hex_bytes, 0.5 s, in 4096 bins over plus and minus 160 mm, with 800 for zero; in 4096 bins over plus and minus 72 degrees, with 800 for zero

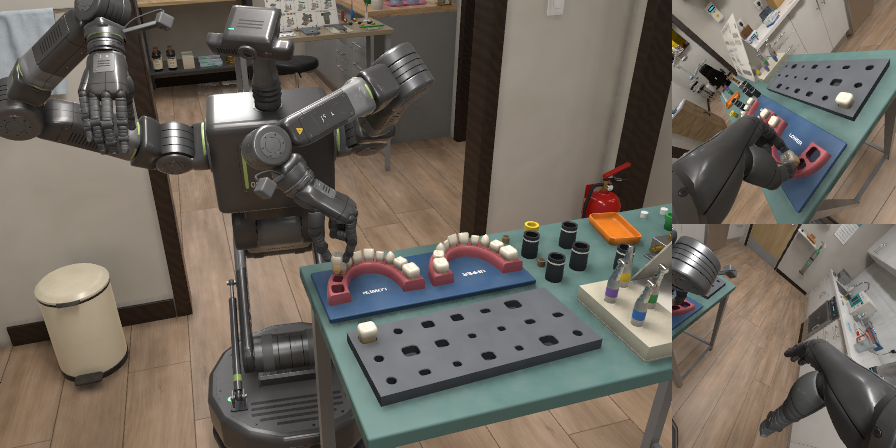R -374 330 972, 0 100 0, 15 0 -99, 96, tips 15 -12 123, 21 106 124, 4 106 125, -13 107 122, -28 104 102. L -19 533 885, 3 100 0, -99 3 13, 6, tips 15 -32 124, 16 -62 126, 6 -44 63, -10 -42 56, -22 -41 51. Base. Camera 617, -2 47 88, 100 4 0

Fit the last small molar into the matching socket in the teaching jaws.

8008028018008008000008008008008008008008008008008008008008008008007FF811954800800800FFF800800800800800800800800800800800800800800800800800800
